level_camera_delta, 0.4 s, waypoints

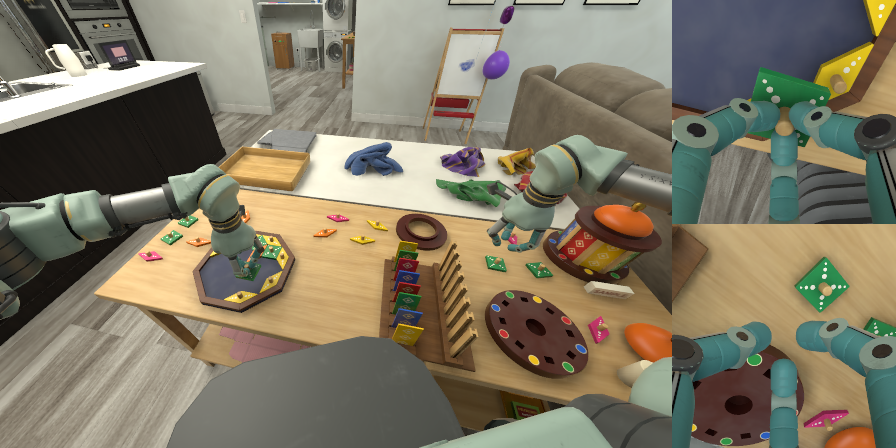R 435 442 407, 9 99 10, 100 -9 0, 20, tips 0 -18 146, 16 9 147, -16 9 147. L -231 489 362, 0 100 0, 81 0 58, 7, tips 0 13 146, 11 -6 146, -9 -5 146. Base. Head -12 43. Camera 586, 0 68 73, 100 0 0

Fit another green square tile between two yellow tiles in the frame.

R675563510501492494501t500500500i500500500m500499500 L503500499500500500493t500494497i493504497m506503497 B500500500
